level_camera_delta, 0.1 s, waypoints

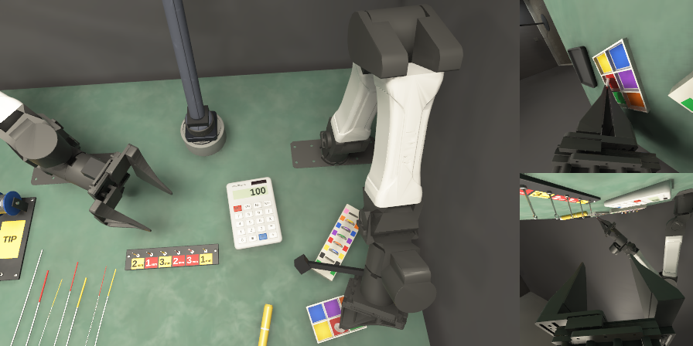R -203 589 174, 90 18 -39, 39 6 92, 75. L 141 675 -20, -6 72 -70, 42 65 63, 2. Camera 701, -2 92 38, 100 2 0

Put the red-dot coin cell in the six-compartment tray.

L500503500500500500498
